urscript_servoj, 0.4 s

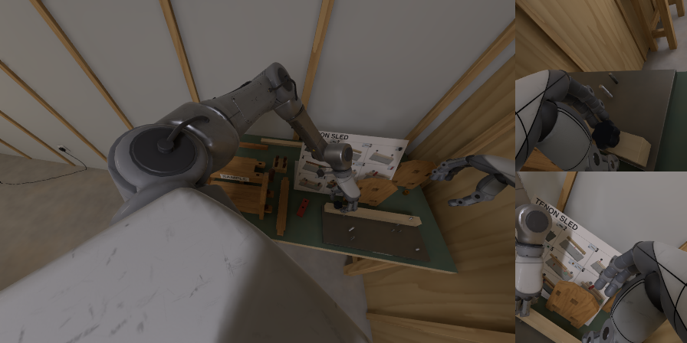R joints 53 47 -40 121 64 -75 31, 613 -83 1200, -3 11 -99, 71 70 6, 55, tips 13 15 134, 25 87 135, 6 87 136, -12 87 131. L joints 74 42 -117 80 -24 26 84, 573 81 910, -1 1 -100, 7 100 1, 44, tips 14 -21 134, 25 -81 135, 7 -81 136, -11 -43 71. Torso joints 890. Base. Head 50 54. Camera 105 56 1580, 38 45 -81, 76 -65 0
servoj([0.9309, 0.8228, -0.7029, 2.1197, 1.1097, -1.3045, 0.5358]) # right
rq_move(119) # right
set_thumb([0.013, 0.015, 0.134]) # right
set_index([0.025, 0.087, 0.135]) # right
set_middle([0.006, 0.087, 0.136]) # right
set_ring([-0.012, 0.087, 0.131]) # right
servoj([1.2990, 0.7264, -2.0336, 1.3881, -0.4203, 0.4480, 1.4670]) # left
rq_move(147) # left
set_thumb([0.014, -0.021, 0.134]) # left
set_index([0.025, -0.081, 0.135]) # left
set_middle([0.007, -0.081, 0.136]) # left
set_ring([-0.011, -0.043, 0.071]) # left
set_torso([0.890])
set_base([0.000, 0.000, 0.0000])
set_head([0.8672, 0.9358])

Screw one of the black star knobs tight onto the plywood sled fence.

servoj([0.9318, 0.8222, -0.7037, 2.1179, 1.1094, -1.3049, 0.5350]) # right
rq_move(118) # right
set_thumb([0.012, 0.015, 0.134]) # right
servoj([1.3998, 0.7434, -2.2425, 1.7653, -0.1684, -0.4163, 1.9975]) # left
set_base([0.000, 0.000, 0.0005])
